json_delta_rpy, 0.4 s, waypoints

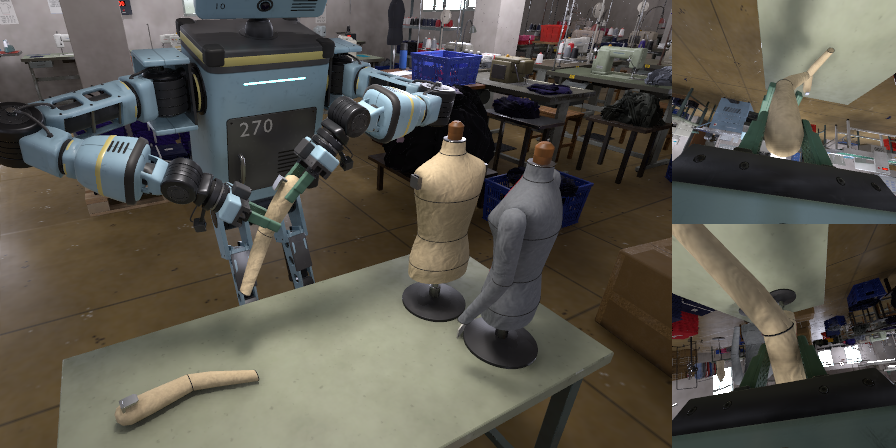R 368 -143 297, 25 79 -55, -96 28 -3, 38. L 377 -106 363, -11 -70 -71, 99 -16 0, 43. Base. Camera 1148 -477 733, -74 48 -47, 54 84 0

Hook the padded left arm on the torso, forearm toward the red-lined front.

{"right": {"position": {"x": 0.1, "y": 0.0, "z": 0.0}, "grip": 0.48}, "left": {"rotation": {"roll": 0.0, "pitch": 0.0, "yaw": -0.1}, "grip": 0.30}, "base": {"forward": 0.0, "left": 0.1, "turn_left": 0.0}}
